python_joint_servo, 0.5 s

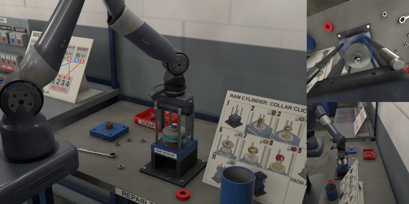R joints 39 40 91 0 49 -40, 406 -282 147, 0 0 -100, 0 100 0, 87. Torso joints 561. Base. Camera -528 -850 665, 77 53 -36, 57 -82 -2
arm.servo_j([0.686, 0.702, 1.583, 0.004, 0.859, -0.692])
arm.gripper.move(0.087)
torso.move(0.561)
base.move(0.000, 0.000, 0.000)

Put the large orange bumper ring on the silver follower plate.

arm.servo_j([0.685, 0.647, 1.563, 0.003, 0.932, -0.691])
arm.gripper.move(0.091)
